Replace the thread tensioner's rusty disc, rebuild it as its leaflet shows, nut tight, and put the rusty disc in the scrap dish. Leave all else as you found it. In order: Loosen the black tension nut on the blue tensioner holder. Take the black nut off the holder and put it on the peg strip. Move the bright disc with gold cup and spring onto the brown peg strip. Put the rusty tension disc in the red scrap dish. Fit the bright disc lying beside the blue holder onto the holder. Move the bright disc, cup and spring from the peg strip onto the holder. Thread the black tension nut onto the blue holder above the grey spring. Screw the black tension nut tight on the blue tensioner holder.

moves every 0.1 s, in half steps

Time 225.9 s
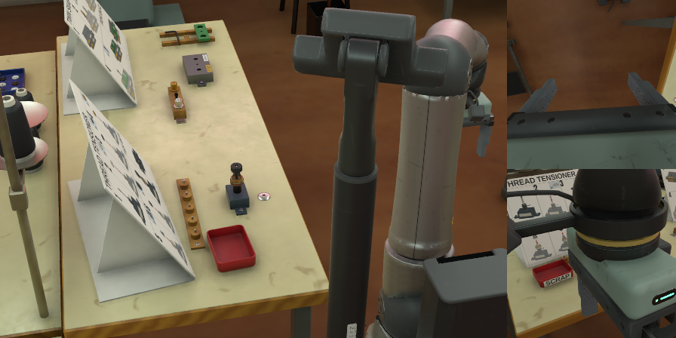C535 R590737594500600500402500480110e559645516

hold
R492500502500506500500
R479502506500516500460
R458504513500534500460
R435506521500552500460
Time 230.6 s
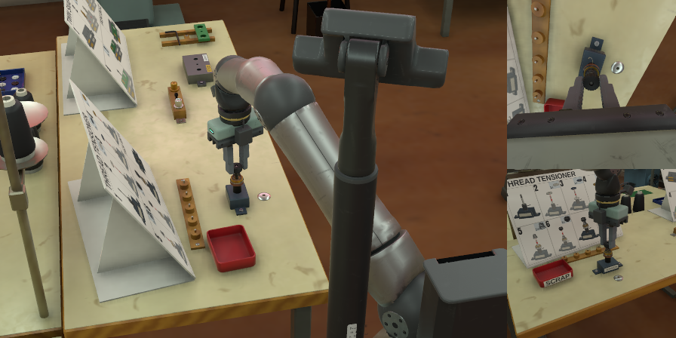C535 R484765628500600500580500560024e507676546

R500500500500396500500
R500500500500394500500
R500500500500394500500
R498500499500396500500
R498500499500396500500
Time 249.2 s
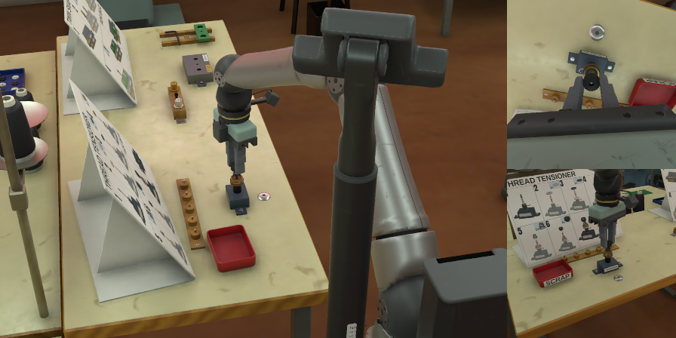C535 R483765628500600500558500419024e537675562

R502496499500396500500
R502496499500396500500
R502496499500394500500
R502496499500394500500
R500496500500396500500e527518518
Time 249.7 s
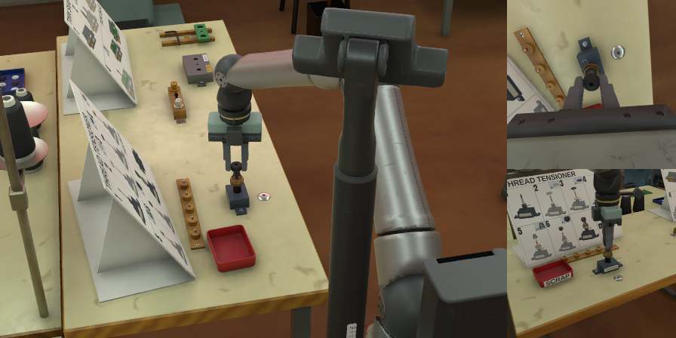C535 R483765628500600500600500507024e544678567

R500496500500396500500
R500496500500406500500
R500496500500444500500
hold
hold
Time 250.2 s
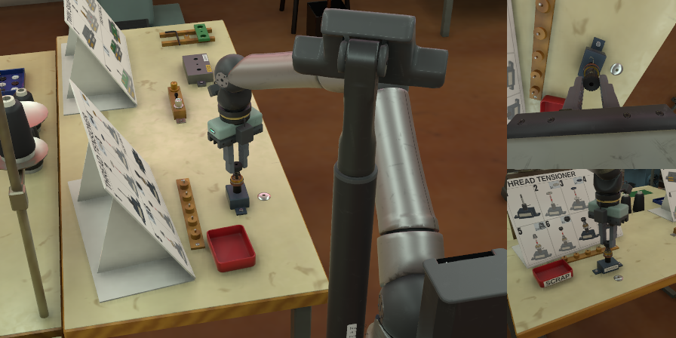C535 R483765628500600500581500558024e548681570

R500496500500500500510
hold
hold
R499504498500530500500
R499504498500572500500
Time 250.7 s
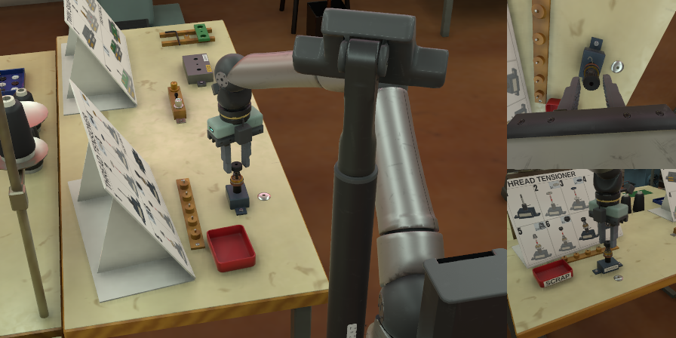C535 R483765628500600500590500543034e548680569

R500500500500598500500
R500500500500604500500
R500502500500604500500
R500502500500606500500
R500500500500606500500
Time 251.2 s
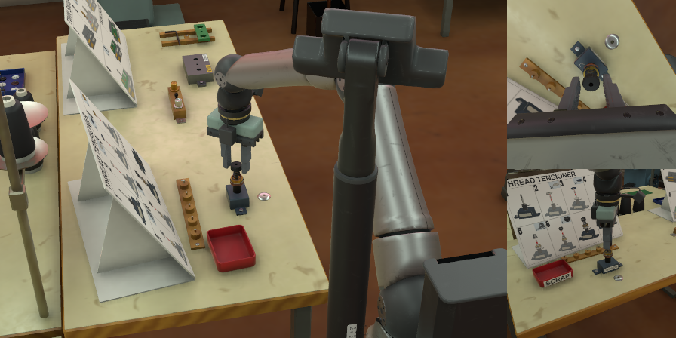C535 R483765628500600500585500447034e541676565

R500500500500604500500
R500500500500604500500
R500500500500604500500
R500500500500604500500
R500500500500606500500
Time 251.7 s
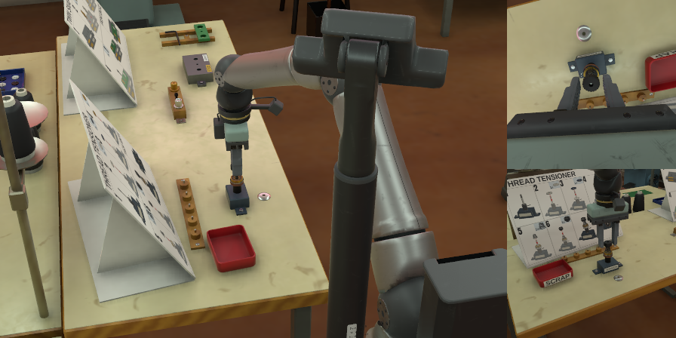C535 R483765628500600500499500400034e535674561

R500500500500606500500
R500500500500604500500
R500500500500604500500
R500500500500604500500
R500500500500606500500
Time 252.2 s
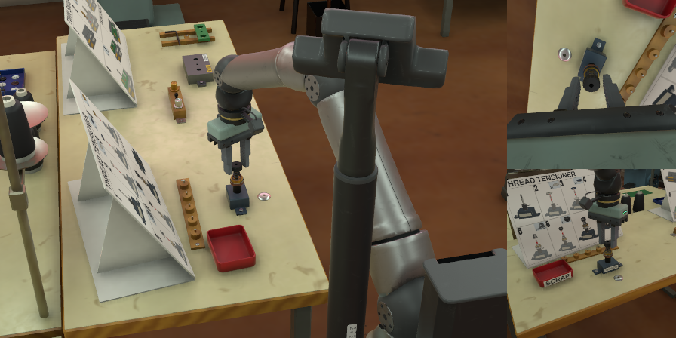C535 R483765628500600500414500449034e528672557

R500500500500606500500
R500500500500604500500
R500498500500604500500
R500500500500604500500
R500500500500604500500
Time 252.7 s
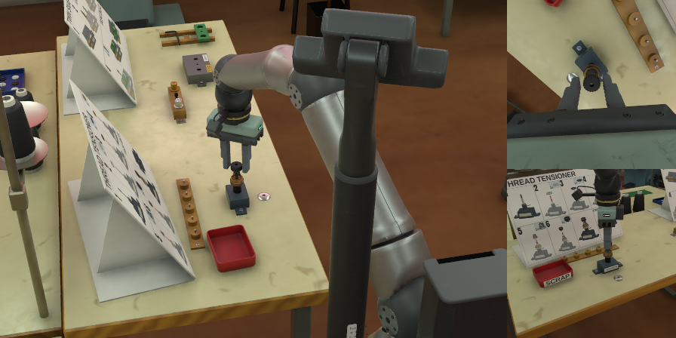C535 R483765628500600500411500546034e521672553

R500500500500604500500
R500500500500604500500
R500500500500606500500
R500500500500604500500
R500500500500604500500
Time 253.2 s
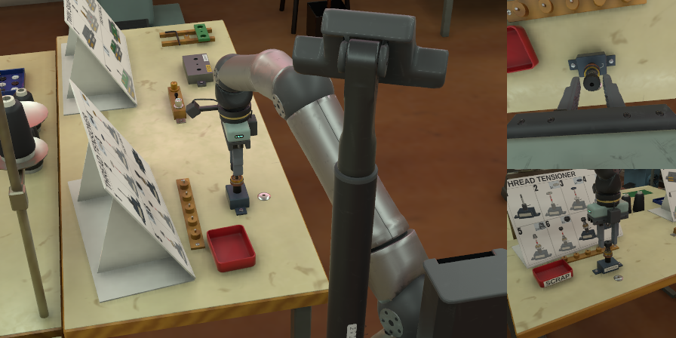C535 R483765628500600499493501600034e514673550

R500500500502604499500
R500500500502604499500
R500500500500606500500
R500500500500606500500
R500500500500604500500
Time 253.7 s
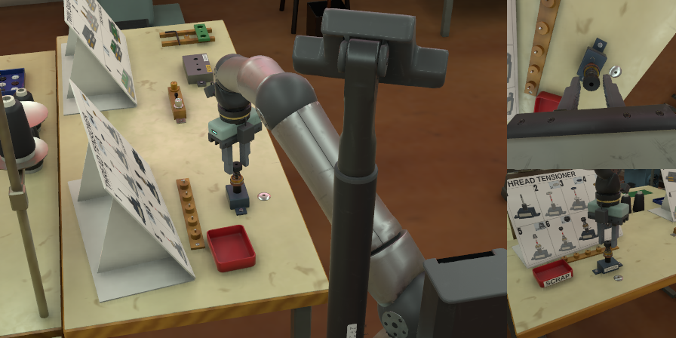C535 R483765628500600500581500558034e507676546

R500502500500576500500
R500500500500532500500
hold
R500500500500500500500
R500500500500500500466
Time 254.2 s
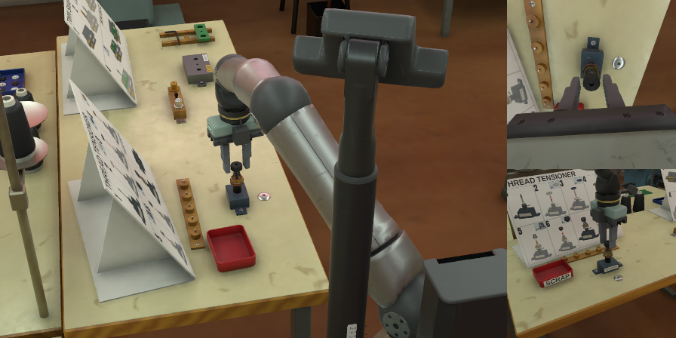C535 R483765628500600500593500537034e505677545

R500500500
hold
hold
hold
R500500500500472500500
R500500500500428500500
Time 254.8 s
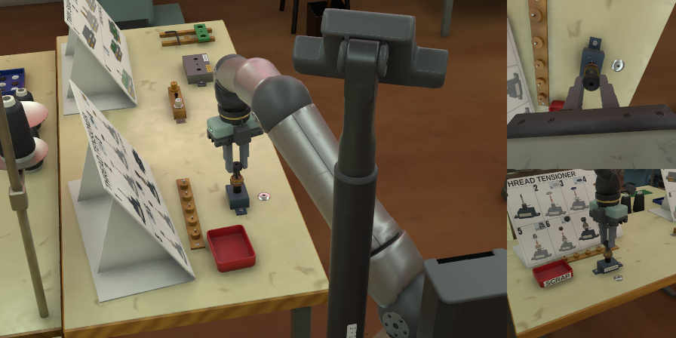C535 R483765628500600500586500552023e506676546

R500498500500402500500
R500498500500396500500
R500498500500394500500
R500498500500394500500
R499496498500396500500
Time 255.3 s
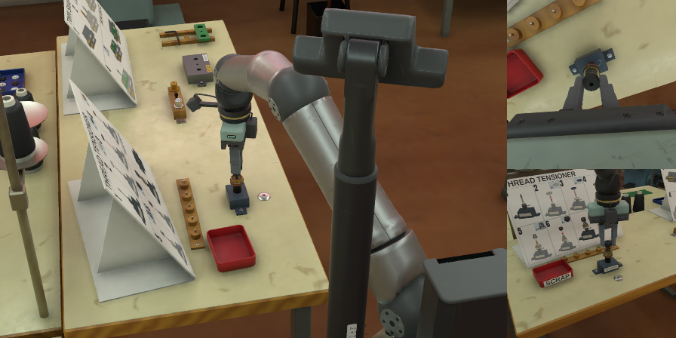C535 R484765628500600500501500600023e513674549

R499496498500396500500
R499496498500394500500
R499496498500394500500
R499496498500396500500
R499496498500396500500
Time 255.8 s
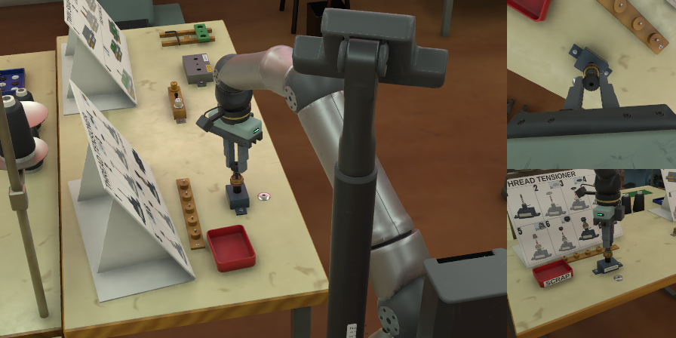C535 R483765628500600500416500554023e519672552

R499496498500396500500
R499496498500394500500
R499496498498394501500
R501496498498396501500
R501496498500396500500
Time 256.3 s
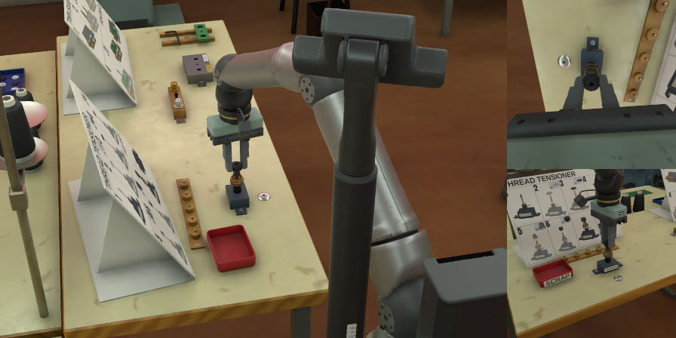C535 R483765628500600500410500456023e526672556

R501496498500394500500
R501496498500394500500
R501496498499396498500
R501496498499396498500
R501496498500394500500
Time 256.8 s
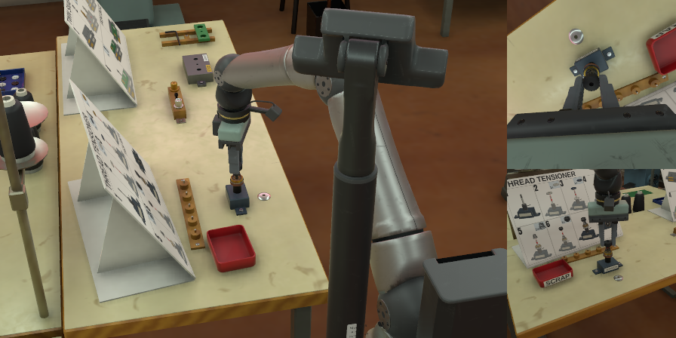C535 R483765628500600500491500400023e533673559

R501496498500396500500
R501496498499396498500
R502496499500396500500
R502496499500396500500
R502496499500394500500
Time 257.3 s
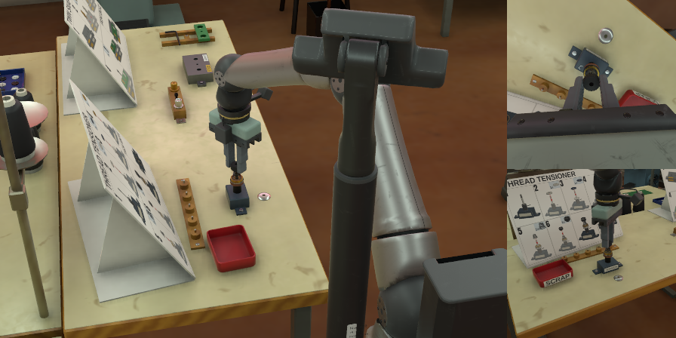C535 R483765628500600500580500440023e539675563

R502496499500394500500e530512519
R502496499500396500500
R500496500500396500500
R500502500500394500500
R500502500500396500500
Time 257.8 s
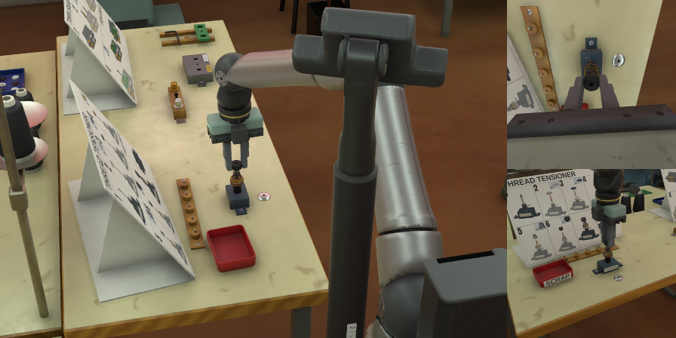C535 R484764628500600500593500537023e546679568

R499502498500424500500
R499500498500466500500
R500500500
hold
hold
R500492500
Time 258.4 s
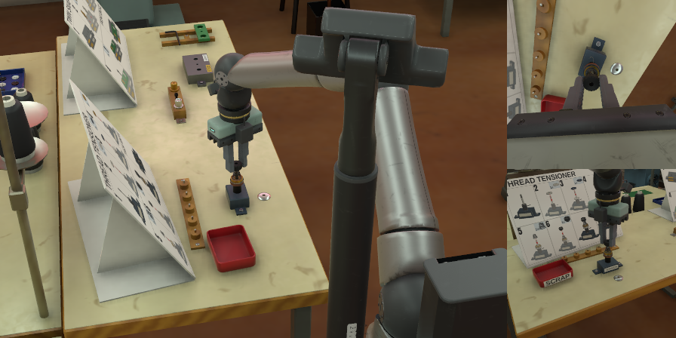C535 R483764628500600500581500558023e548681569

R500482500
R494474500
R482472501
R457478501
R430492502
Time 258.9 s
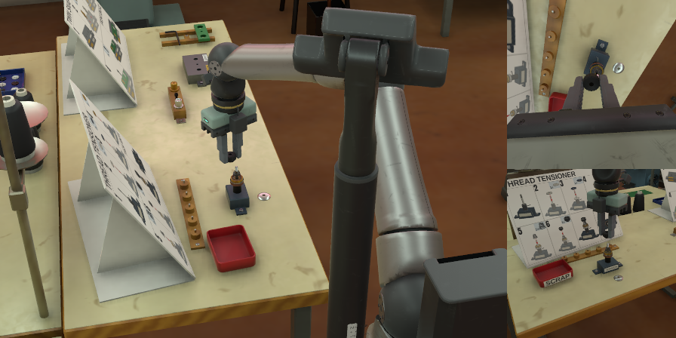C535 R479758628500600500581500558024e544680569

R416512502
R412532503
R424550503
R443566503
R465564501
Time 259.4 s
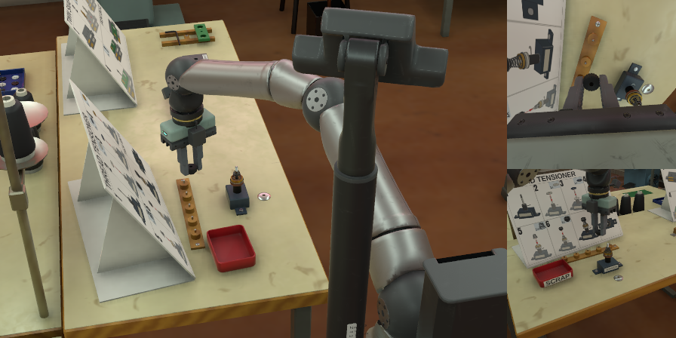C535 R459766629500600500581500558023e527694573

R484554500
R494538500
R498524501
R500512500
hold
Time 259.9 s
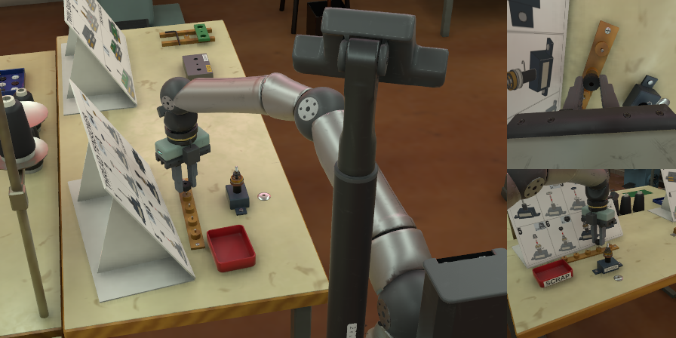C535 R455778629500600500581500558023e525698574

hold
hold
R500502500
R502506501
R502508501
R500510500
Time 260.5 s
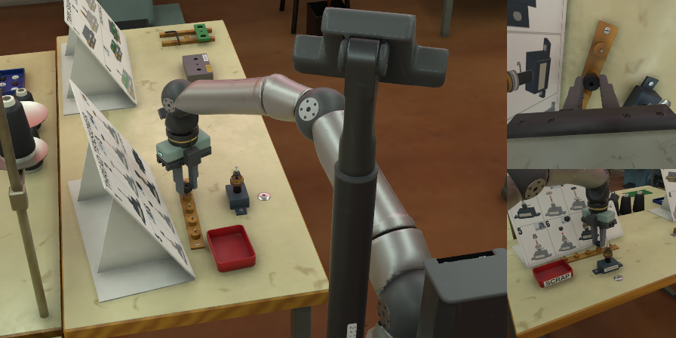C535 R455779629500600500581500558023e525699575

R500510500
R500510500
R500506500
hold
hold
R500500500500500500516
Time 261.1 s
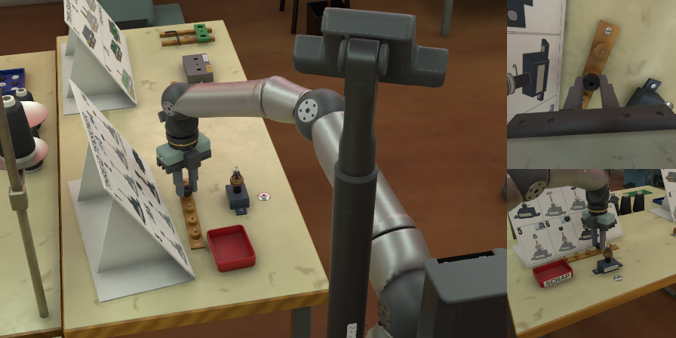C535 R455781629500600500581500558023e525700575

hold
hold
hold
R500498500
R500488500
R502474499
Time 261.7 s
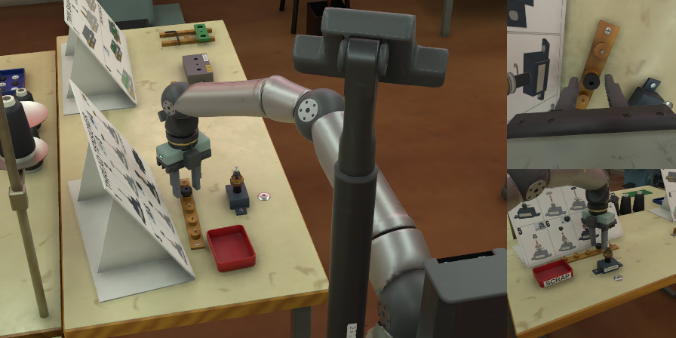C535 R455780629500600500581500558039e525699575

R506452500
R516434500500502500500
R539428498500504500500
R562434498500504500500
R581450499500504500500e569450488
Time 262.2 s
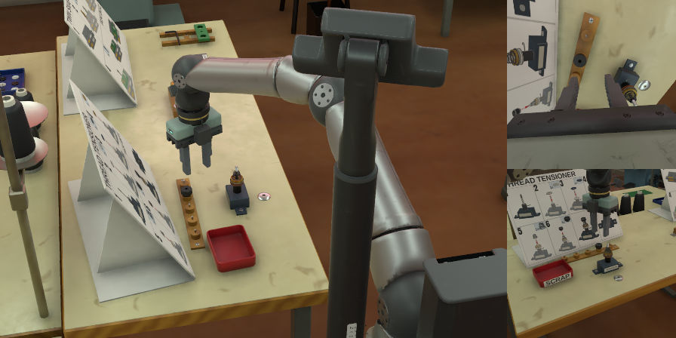C535 R464763629500600500583500556039e532688571

R588472497
R582494497498504501500
R565510497
R539528498499502498500
R515540500
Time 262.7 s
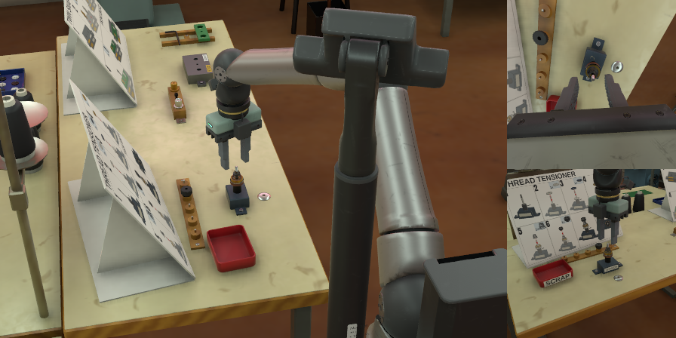C535 R483763628500600500584500554039e547680569

R502546499
R502546499
R500534500
R498520501
R500508500
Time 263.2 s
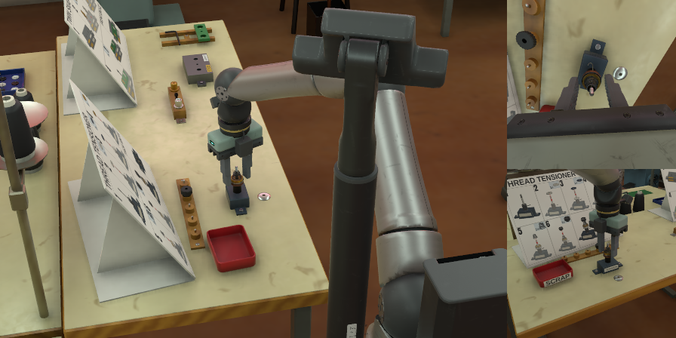C535 R483773628500600500584500554039e547684571

R500502500
hold
hold
R500500500500500500461
hold
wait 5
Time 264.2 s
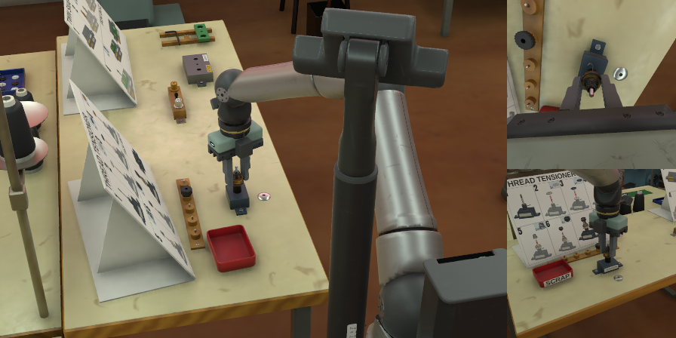C535 R483773628500600500584500554029e547684572

hold
R500492500
R500480500
R500466500
R500454500
R496450499
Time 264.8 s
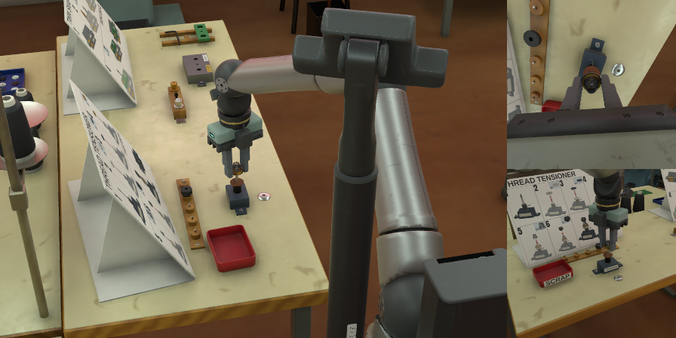C535 R483766628500600500584500554029e547681570

R491456496
R470470487
R442482476
R422500471
R415522467
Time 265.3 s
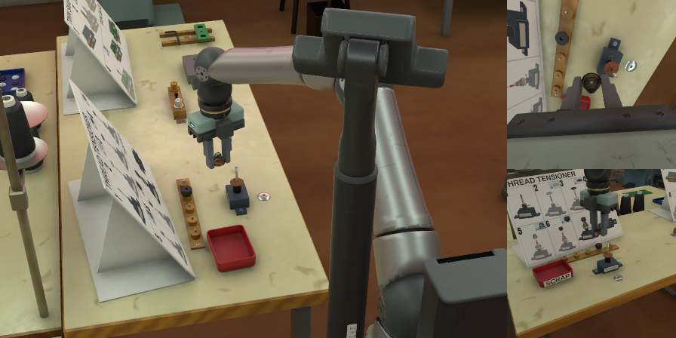C535 R474759624500600500584500554029e540680568

R421544469
R440566475
R463570485
R484562494501500502500
R496546499
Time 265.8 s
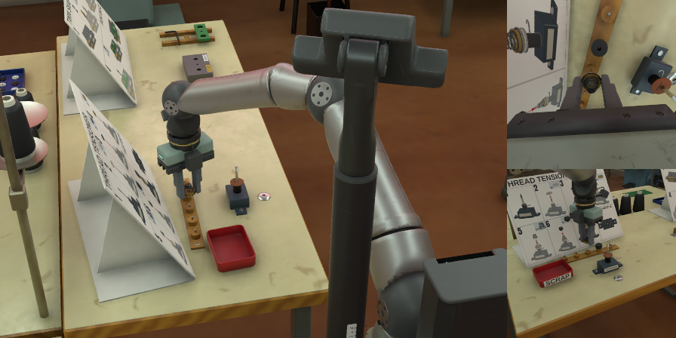C535 R458775618500600500584500554029e530689571

R500528500
R500514500
hold
hold
hold
R500502500
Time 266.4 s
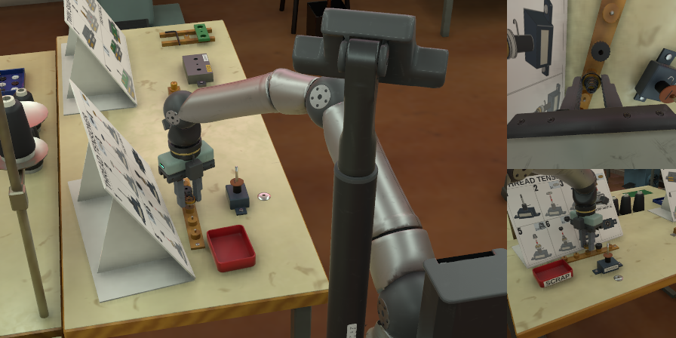C535 R458779618500600500584500554029e529690571

R500506500
R500508500
R500510500
R500512500
R500512500
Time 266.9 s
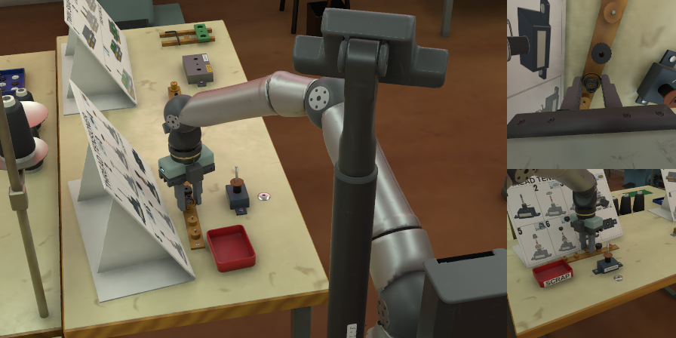C535 R458782618500600500584500554029e529691572

hold
hold
hold
R500500500500500500510
hold
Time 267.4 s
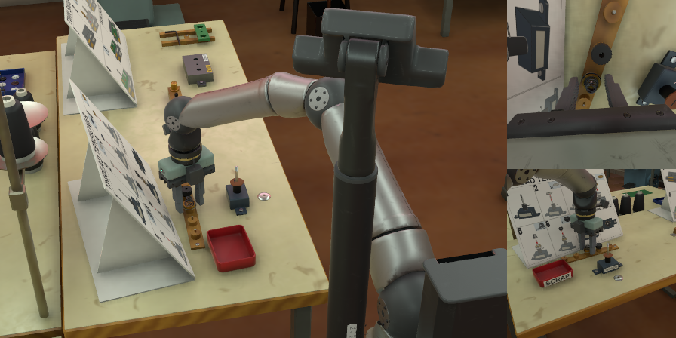C535 R458783618500600500584500554039e529691572

hold
hold
R500492500
R500480500
R502460499
R504436501
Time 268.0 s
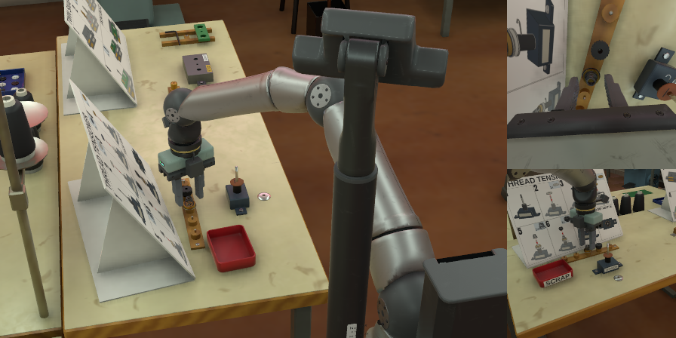C535 R458776618500600500584500554039e530689571

R519424508
R542426518
R567440528
R583460532
R583484534
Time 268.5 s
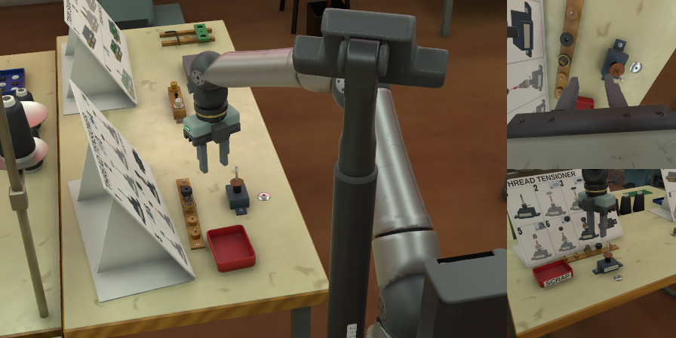C535 R474760624500600500584500554039e540680568

R574504530e550498508
R553522521
R525538510
R507548502
R502552501
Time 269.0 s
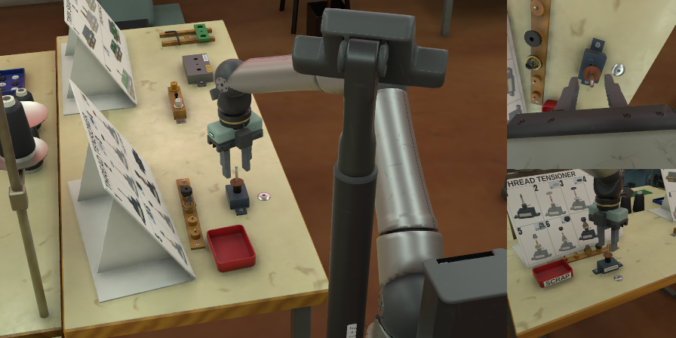C535 R484769628500600500584500554039e548682570

R500544500
R498528499
R500514500
R500506500
hold
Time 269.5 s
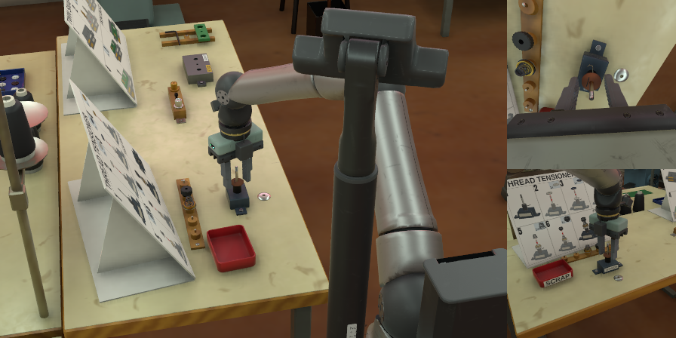C535 R483775628500600500584500554039e547684572

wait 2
R500498500500500500461
hold
R500500500
hold
R500494500
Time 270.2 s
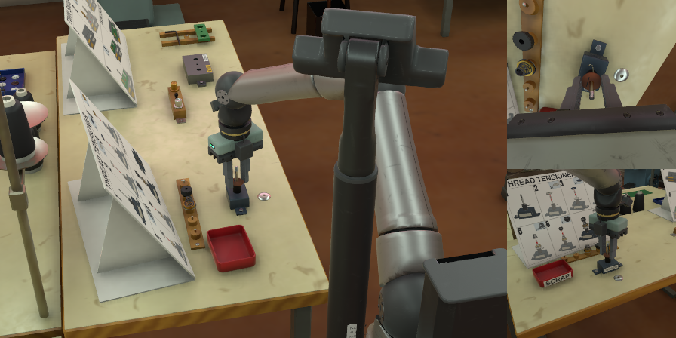C535 R483774628500600500584500554029e547684572

R500482500
R500466500
R500454500
R500450500
R499456498
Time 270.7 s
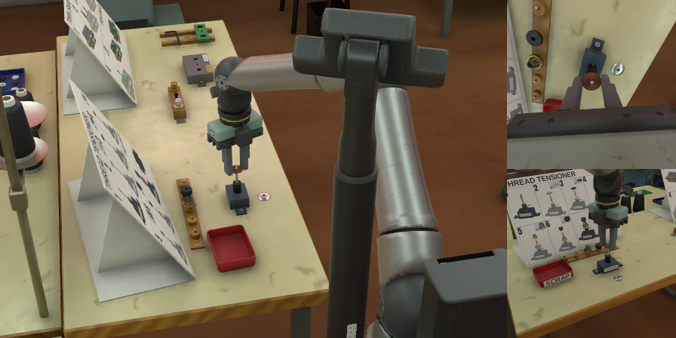C535 R483765628500600500584500554029e548681569

R500466484500502500500
R498474461500504500500
R497484435500506500500
R496494414500508500500
R495502402498508499500
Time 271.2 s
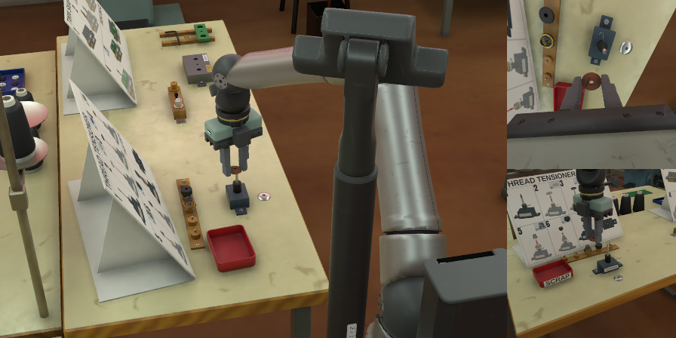C535 R483759614500600501587500550029e550671561

R494512400498508499500
R495522402498508501500
R496534406500510500500
R496546420500510500500
R496556439498508501500
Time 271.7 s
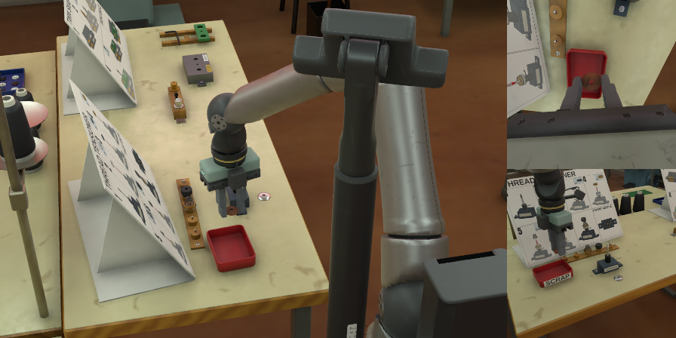C535 R481767588500600500591500542029e549661550

R498556461
R497544482500502500500
R499526496
R500510500500502500500
hold
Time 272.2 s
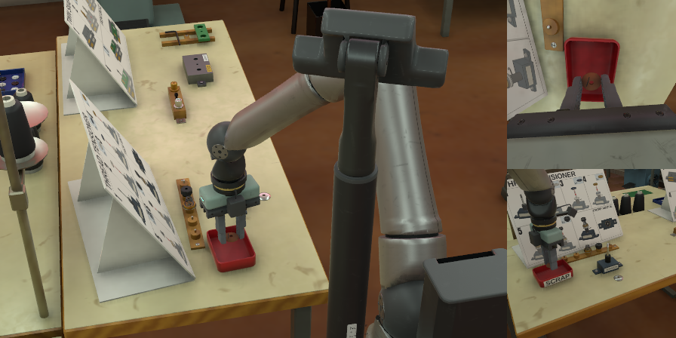C535 R481777583500600500592500539029e547663552

R500500500
hold
R501506502
R499516502
R497528503
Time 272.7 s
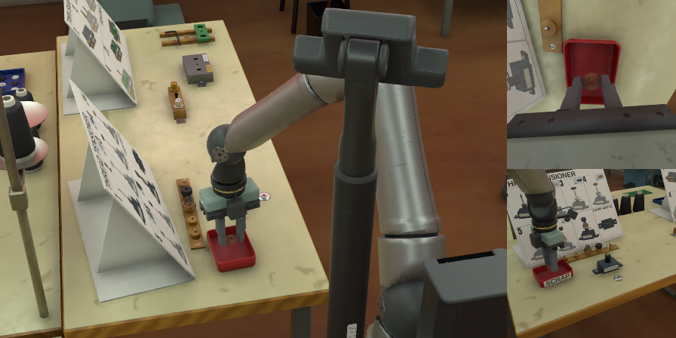C535 R481779583500600500592500539029e546664553

R497538503
R499534502
R501524502
R500512500500500500510
R499504498500500500504
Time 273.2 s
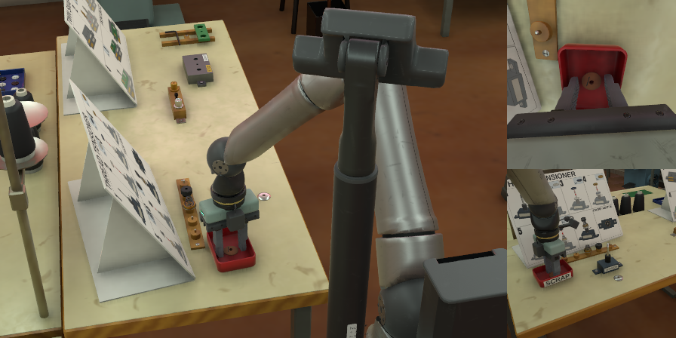C535 R481786584500600499592500539039e544668557

R500500500
hold
hold
hold
R500494500
R500480500
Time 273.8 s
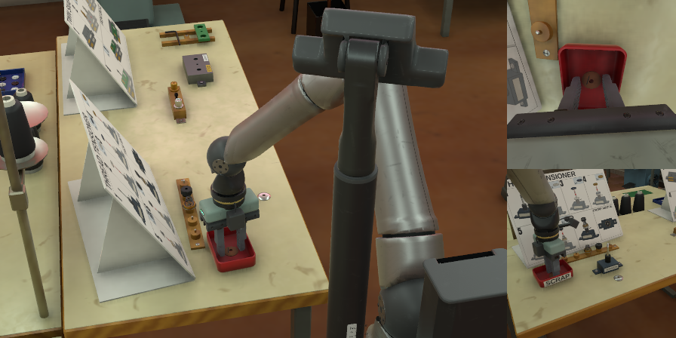C535 R481785584500600500592500539033e544668557

R500468500
R501462504500504500500
R506466515500516500506
R512476530500526500500
R515486540500534500500
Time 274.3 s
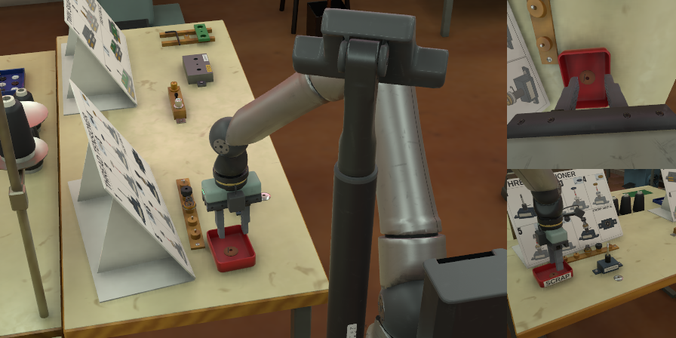C535 R482776588500600500597500525039e546664553

R516492543500536500500
R516494545500536500500
R518496545500536500500
R518498545500536500500
R516498545502536499500
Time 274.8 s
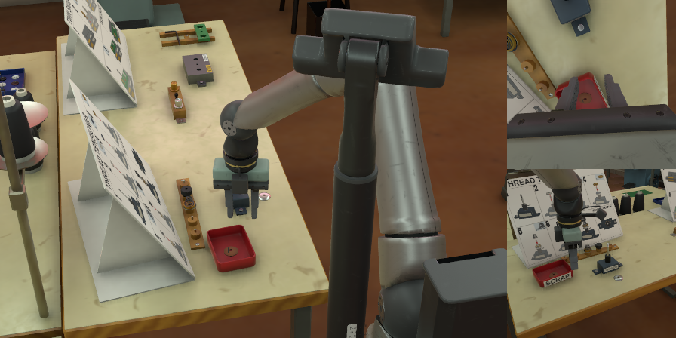C535 R487775601500600500599500490039e547666555

R516498545502536499500
R516500543500536500500
R518500545500534500500
R516500545500534500500
R516502545500536500500
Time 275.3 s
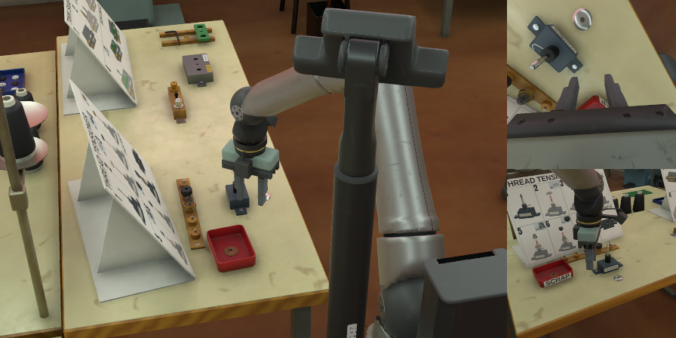C535 R492775614500600500590500456039e547669559

R516504543500536500500
R518502543500536500500
R518504545500536500500
R516508545502536499500
R516510543502536499500
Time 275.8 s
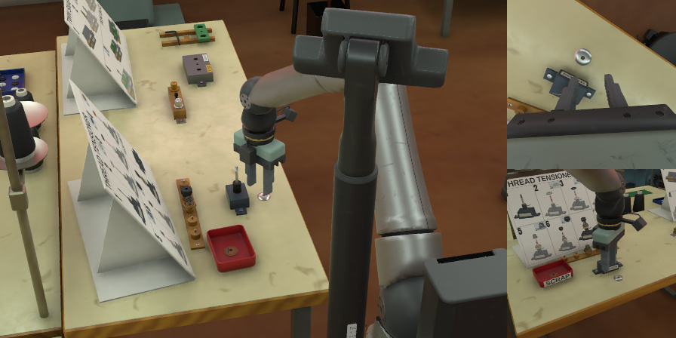C535 R496776626500600500569500428039e545673563

R514512538500532500500
R512518530500526500500
R507516517500516500500
R502508506500508500500
hold
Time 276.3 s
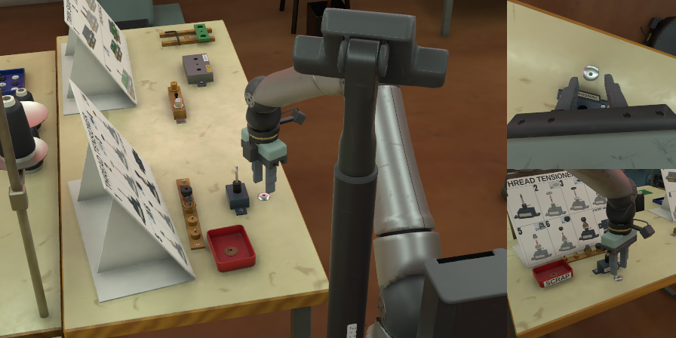C535 R498780632500600500555500417039e544678567

R500500500
hold
R500506500
R501518502
R499526502
R498530501
